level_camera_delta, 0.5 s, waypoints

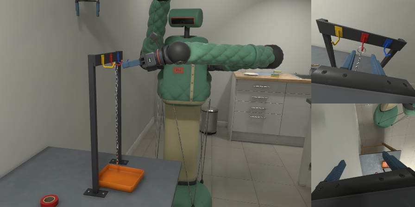R -408 -114 1687, 0 100 0, 100 0 -10, 110. L -109 114 1074, -95 25 20, 21 -1 98, 44. Camera 614, 1 24 97, 100 -3 0

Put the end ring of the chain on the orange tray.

R499500500500500500500 L455513505500500500500
